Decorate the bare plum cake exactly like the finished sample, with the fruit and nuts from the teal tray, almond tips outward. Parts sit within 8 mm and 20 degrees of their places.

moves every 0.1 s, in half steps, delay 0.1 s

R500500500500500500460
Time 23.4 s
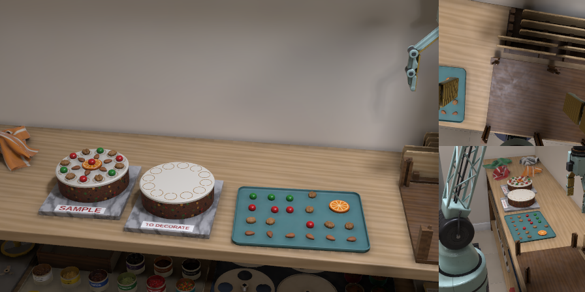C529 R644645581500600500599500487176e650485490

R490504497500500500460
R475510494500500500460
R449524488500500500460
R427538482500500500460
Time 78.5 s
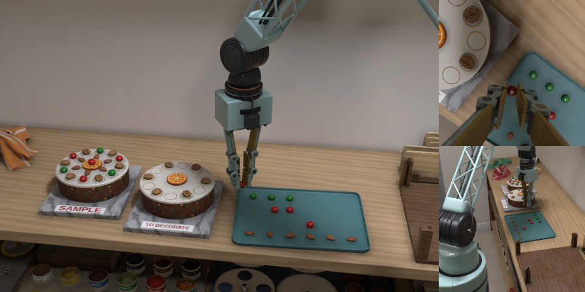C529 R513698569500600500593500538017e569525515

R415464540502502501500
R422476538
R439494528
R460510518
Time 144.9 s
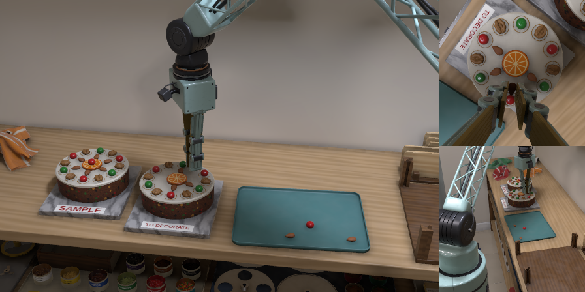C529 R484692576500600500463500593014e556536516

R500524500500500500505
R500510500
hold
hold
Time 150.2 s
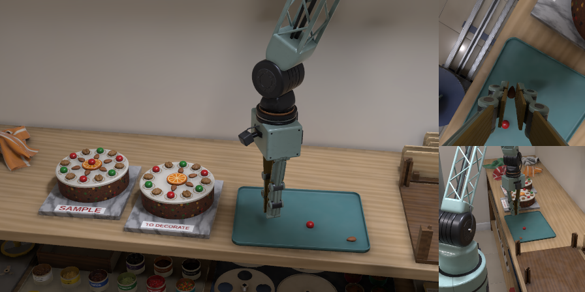C529 R530701540500600500474500596014e574514502

R398472540500496503500
R399478541500494503500
R399478541500494503500
R397480542500496503500
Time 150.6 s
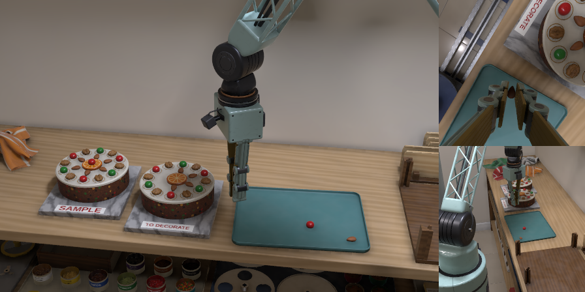C529 R509695549501600500470501596014e567519503

R397482542502496504500
R397486542502496504500
R397488542502494504500
R397490542502494504500
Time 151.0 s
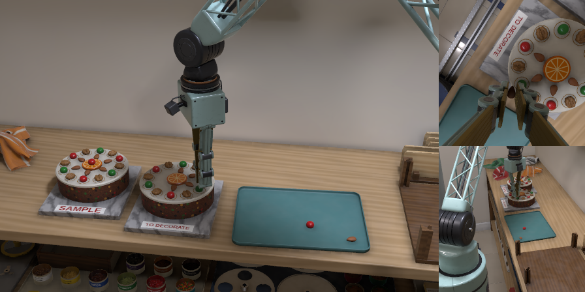C529 R488690557502600499467501595014e558527505

R401496540502496504500
R408502536502496504500
R431510527
R456516518
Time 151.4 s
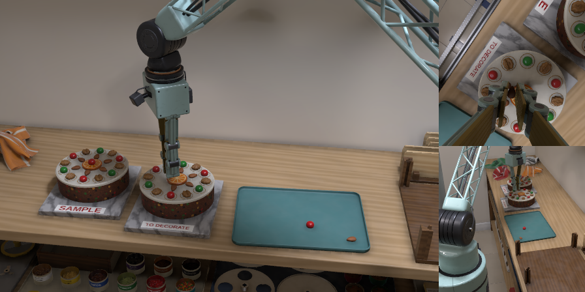C529 R468689565502600499464502593014e548540509

R480514508
R492506504
R500500500502498504500
hold
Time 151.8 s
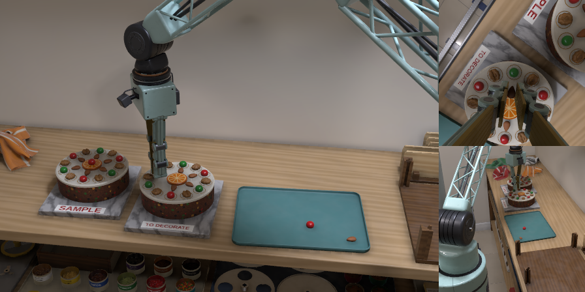C529 R462691568501600499463501593014e544545510

hold
R499518502
R499536502
R499538502
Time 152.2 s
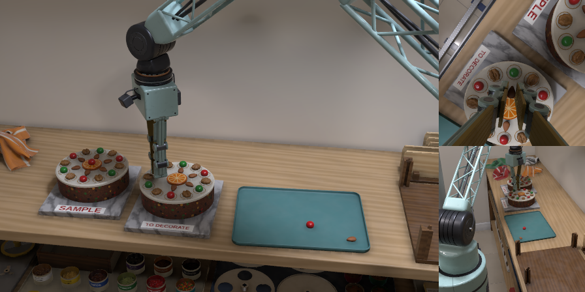C529 R462692568500600500463500593014e544544510

R500524500500500500505
R500508500
R500504500
hold
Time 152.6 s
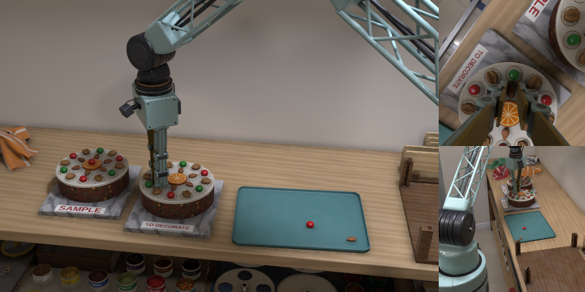C529 R462698568500600500463500593019e543548512

hold
hold
R500482500
R501462498500500500507
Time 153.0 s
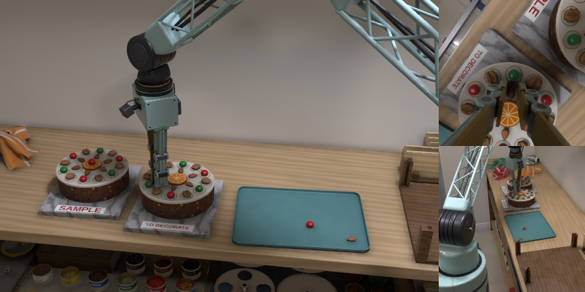C529 R462698568500600500463500593019e543547512

R513436495500502500500
R533430489500504500500
R566444480500504500500
R594470471498504499500
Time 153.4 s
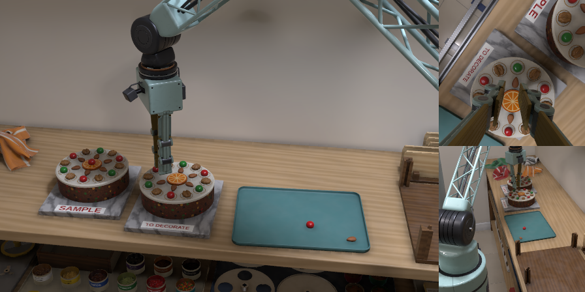C529 R467685566499600501464499593026e548540509

R609492467498504499500
R612500467498506499500
R612506467498506496500
R612510467
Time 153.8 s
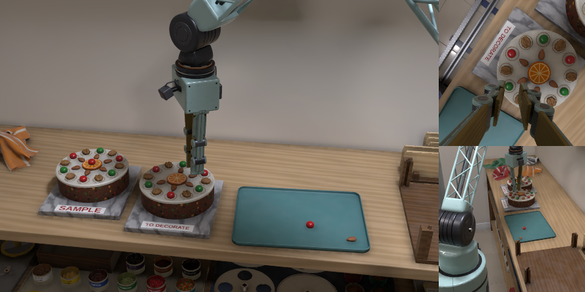C529 R489683559498600501468498595026e561524504

R612512467498504496500
R610514466498506496500
R609518467498506496500
R609520467496506495500
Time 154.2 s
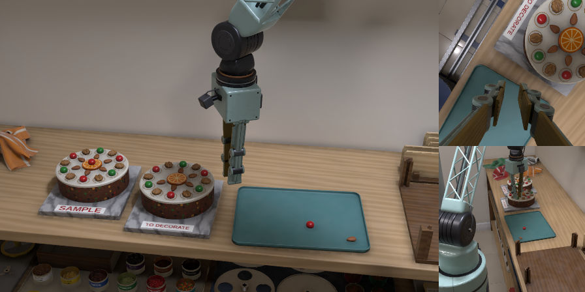C529 R511686552498600501471498596026e572514501

R609520467
R609522467498504496500
R609522467498506496500
R609524467498506496500
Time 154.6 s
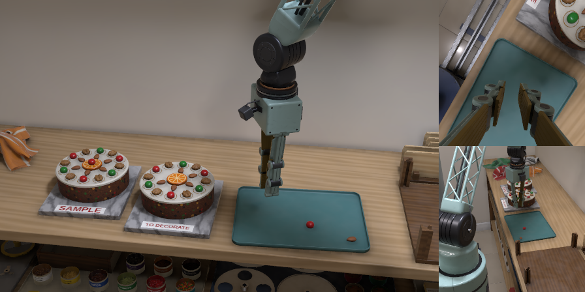C529 R534690546498600501474499597026e582508500

R606526468499504494500
R606528468499504494500
R605530467498506496500
R606530468498506496500
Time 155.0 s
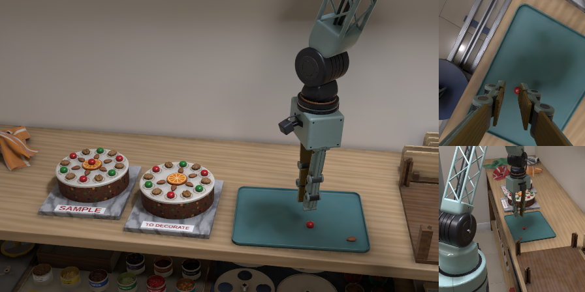C529 R556696539498600501478499597026e590504501

R601534469
R591534472498504496500
R567532479
R542528486500504497500
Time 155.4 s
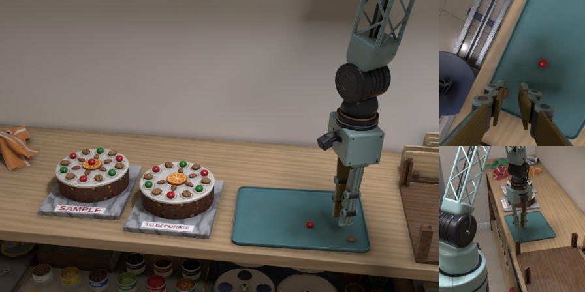C529 R576702533498600500481499598026e597504506

R519516494
hold
R500500500
hold
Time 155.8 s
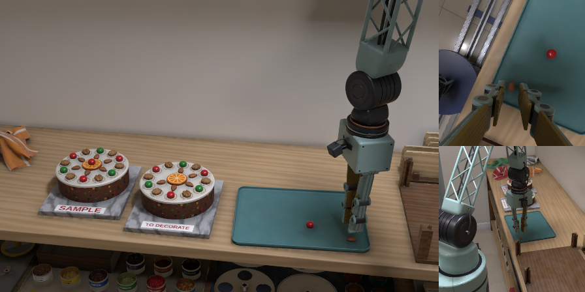C529 R580705531499600500482499598026e597506510

hold
hold
R500518500
R500536500
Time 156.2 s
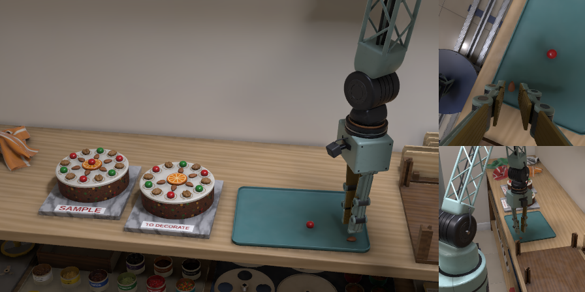C529 R580705531499600500482500598026e597506510

R499544502
R500536500
R500526500
R500518500
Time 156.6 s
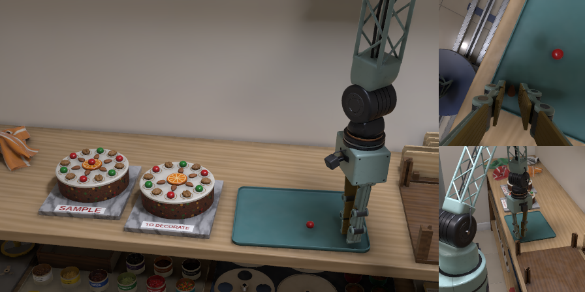C529 R580714531500600500482500598026e592512516

R500508500
hold
hold
R500500500500500500486
hold
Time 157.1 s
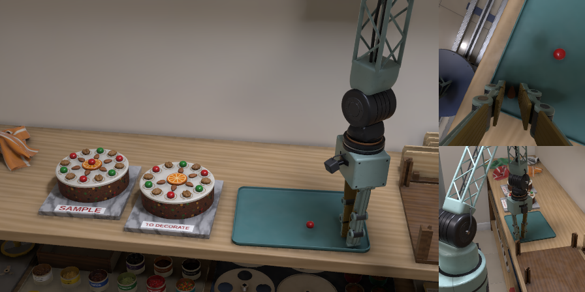C529 R580715531500600500482500598026e590514518

hold
hold
hold
hold
R499484502500500500497
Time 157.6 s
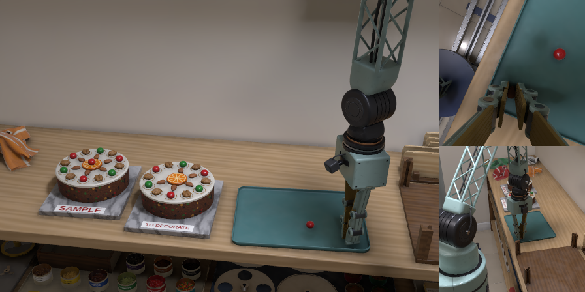C529 R580715531500600500482500598014e590514518

R493466503
R469454512500506500500
R438456525500512500500
R413462536498518499500
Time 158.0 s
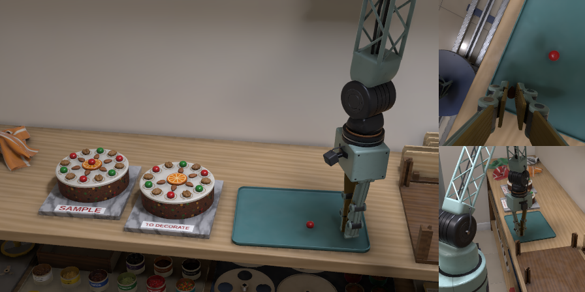C529 R577709532499600500484499599014e593509513

R405466538498520499500
R399472541500522500500
R399474541502522501500
R398478543500522503500
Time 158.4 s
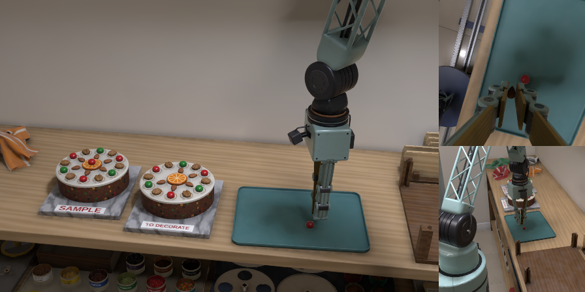C529 R559702540501600500497500600014e588508507

R398480540500520503500
R397480542500520503500
R397480542502522504500
R398484543502522504500
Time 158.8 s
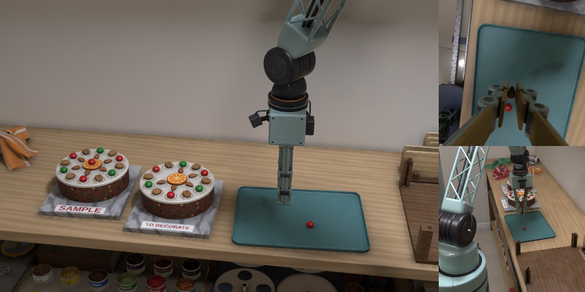C529 R538697549502600499513500599014e580512506

R398486540502520504500
R397484542502520504500
R398486543502522504500
R398486543502522504500
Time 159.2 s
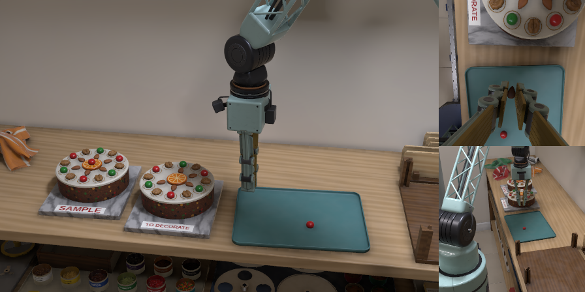C529 R517694557502600500528500596014e572518507

R398490543502520504500
R397490542502520504500
R395492543502520504500
R398494543502522504500
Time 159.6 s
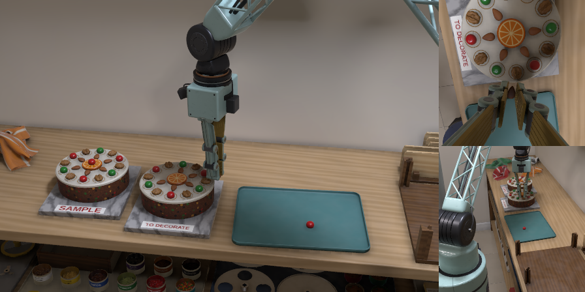C529 R495691566502600499542500591014e562528510

R398496543502522504500
R402500541502520504500
R409504538504518505500
R430510529504514505500
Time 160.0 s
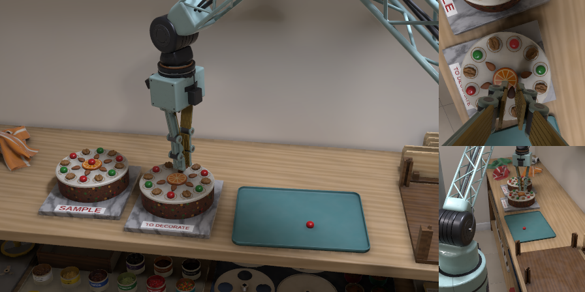C529 R475689575502600499556500583014e551541515

R454512519504510505500
R480510511
R495504504
hold
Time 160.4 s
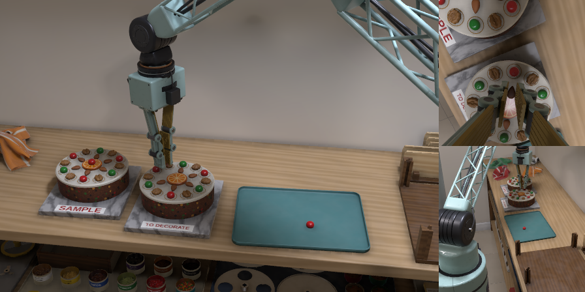C529 R464691579502600499562499578014e545549517

hold
R500520500
R500536500
R500540500
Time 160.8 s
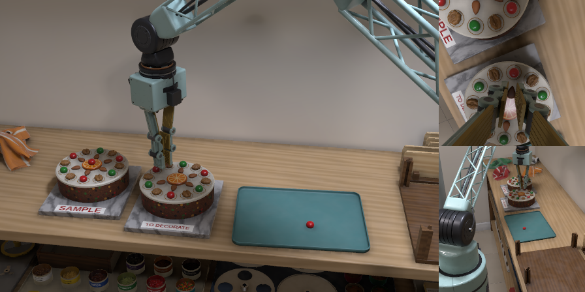C529 R464692579500600500562500578014e545549517

R500524500500500500505
R500510500
hold
hold
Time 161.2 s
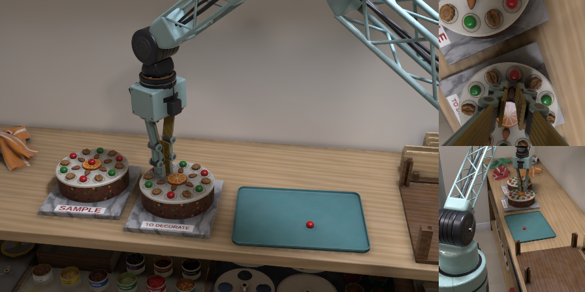C529 R464698579500600500562500578015e544552518

hold
hold
R500480500
R503460500499500502512
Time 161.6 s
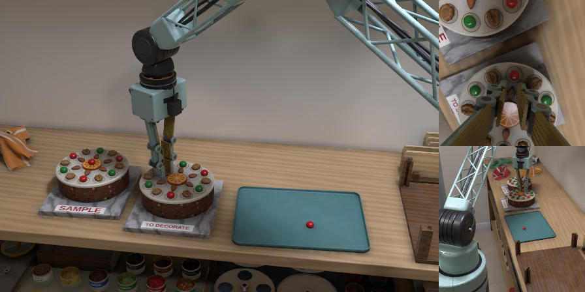C529 R464698579500600500562500578019e544552518

R513434495
R533428489500500500500
R563444476
R592472467
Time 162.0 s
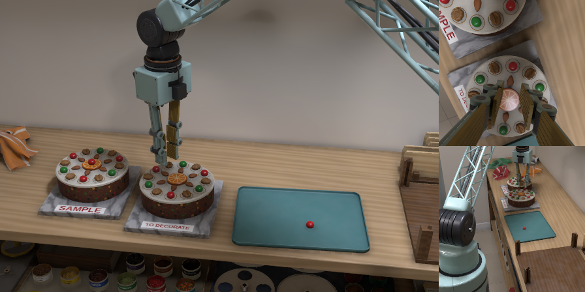C529 R468685578499600501562500578031e549543515

R610496463
R611504461
R609510460
R608516462
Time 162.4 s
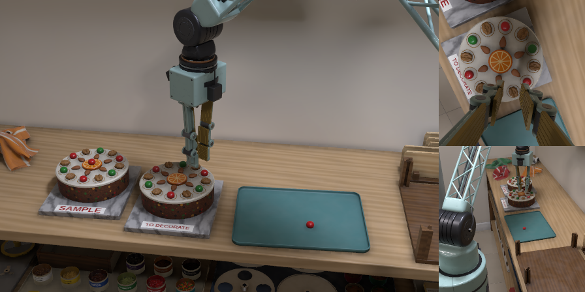C529 R490684570498600501562500578031e562528510

R608520462496498495500
R608522462
R608526462
R607526460498500496500
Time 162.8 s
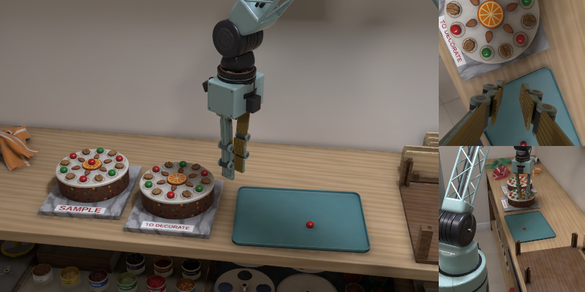C529 R512688562498600501561500579031e572518507

R605528462
R607530463
R605534462
R603538463
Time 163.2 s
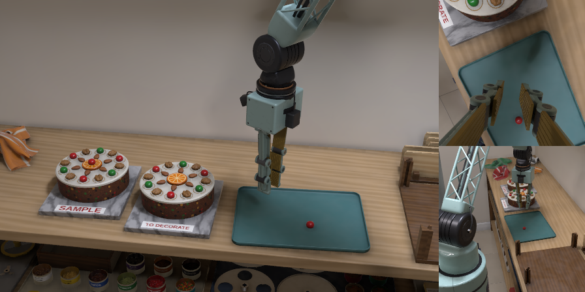C529 R534694554498600501561500579031e581512507

R598538466
R588538469
R566536476498498496500
R540530485
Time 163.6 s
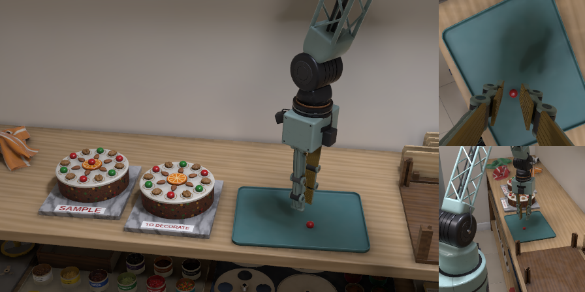C529 R554702547498600501561500579031e587510509

R519518494
hold
hold
R498500499
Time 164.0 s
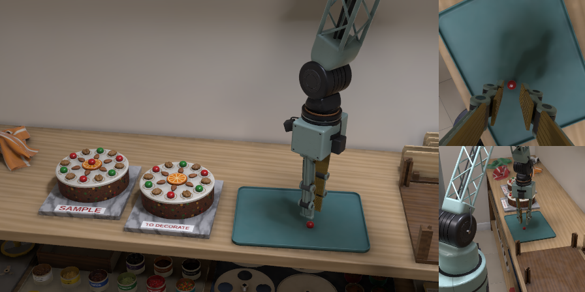C529 R558705546499600500561500579031e587511512

hold
hold
R500518500
R500536500
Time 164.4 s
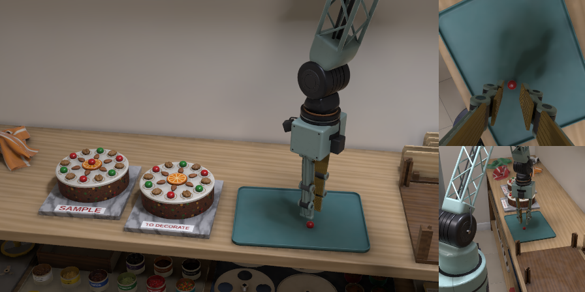C529 R557705546500600500561500579031e587511511

R500544500
R500538500
R500526500
R500518500
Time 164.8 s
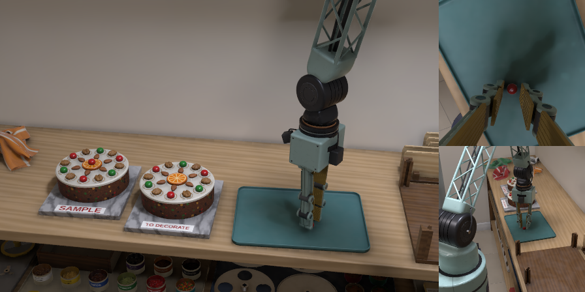C529 R557714546500600500561500579031e583517516

R501508498
hold
hold
R500500500500500500490
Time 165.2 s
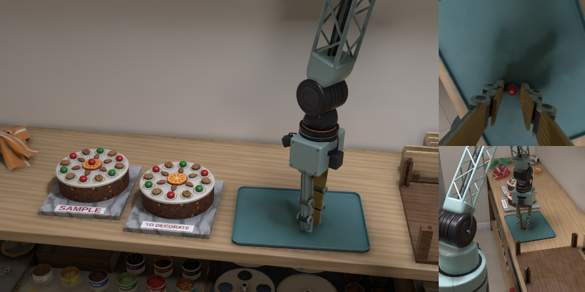C529 R558715546500600500561500579031e582518518

R499500502500500500484
hold
R500500500
hold
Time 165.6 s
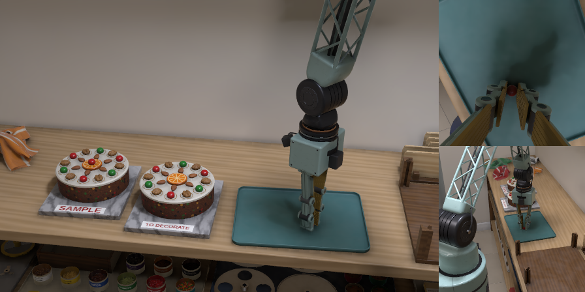C529 R557715546500600500561500579019e582518518

hold
R500500500500500500496
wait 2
R500484500
R493466503
R469450510
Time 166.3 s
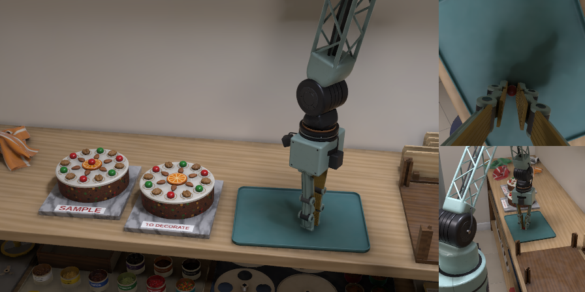C529 R557715546500600500561500579018e582518517

R440446519500502500500
R418450525
R408456530
R399464531500502500500
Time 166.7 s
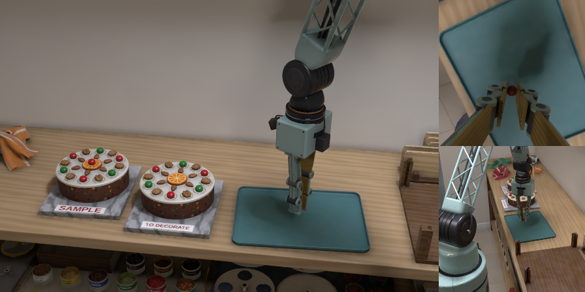C529 R547704549500600500562500579018e583513511

R398468530
R396470532
R398472533
R396474532501502506500
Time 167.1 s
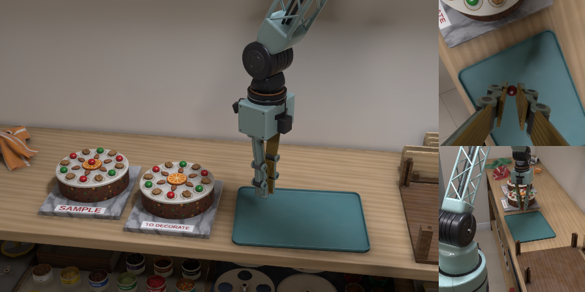C529 R527696555502600500562499578018e575516508

R396476532
R395478533502502504500
R394482535
R394484532500502503500
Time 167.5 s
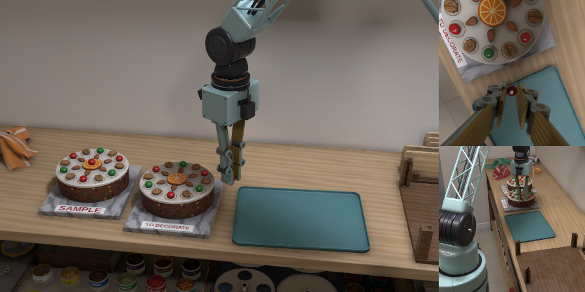C529 R505691562501600500563500577018e567522508

R394488532
R399492531502502504500
R409496528
R431506522
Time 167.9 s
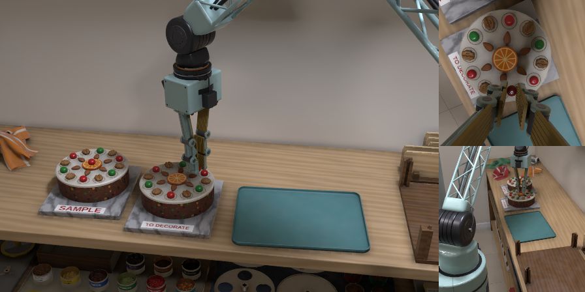C529 R484688569502600499564500577018e557532511

R455514515
R479512509
hold
R500500500
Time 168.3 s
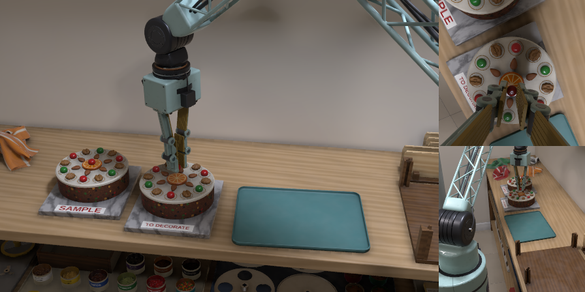C529 R473689572501600500564500576018e551539513

hold
R500504500
R500520500
R500536500
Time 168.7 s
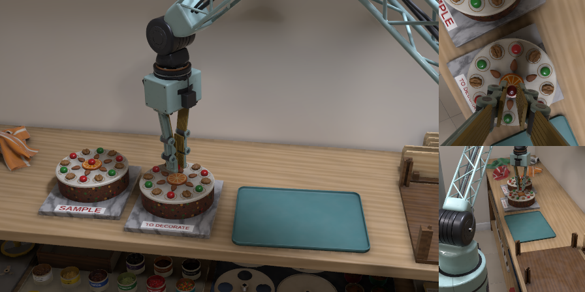C529 R473689572500600500564500576018e551539512

R500536500
R500524500500500500510
R500510500502500501507
hold
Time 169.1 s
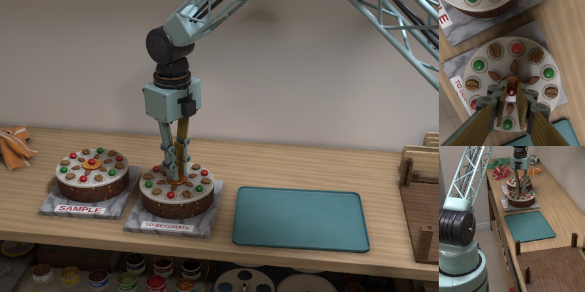C529 R473695572500600500564500576018e549542514

hold
hold
hold
hold
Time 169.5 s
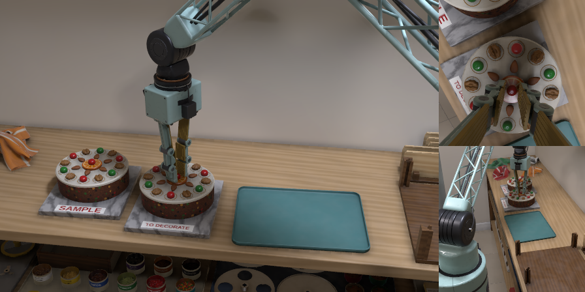C529 R473696572500600500564500576025e549542514

R500482500
R501462498500500500540
R504430498500500500540
R506412495498500499540
R514396490498500499540
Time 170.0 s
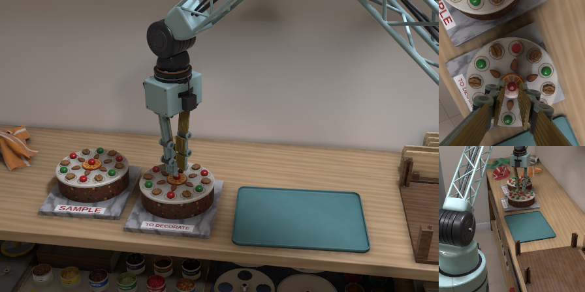C529 R473689572500600501564500576025e552538512

R518394486498500499540
R526398481498500499540
R528406478498500499540
R524428480498502499540
